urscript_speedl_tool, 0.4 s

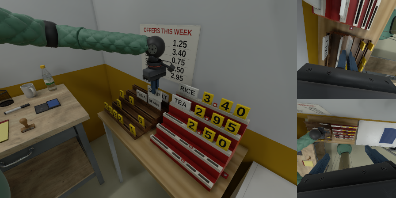R 211 -204 404, 0 100 0, 86 0 -51, 110. L 22 318 590, 0 100 0, -75 0 -66, 7. Camera 474, -1 53 85, 100 3 0

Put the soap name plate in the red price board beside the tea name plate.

speedl(in_tool([0.001, 0.001, 0.000, 0.00, 0.00, 0.00]), a=5) # right
rq_move(0) # right
speedl(in_tool([0.239, 0.025, 0.029, 0.00, 0.00, 0.00]), a=5) # left
rq_move(255) # left
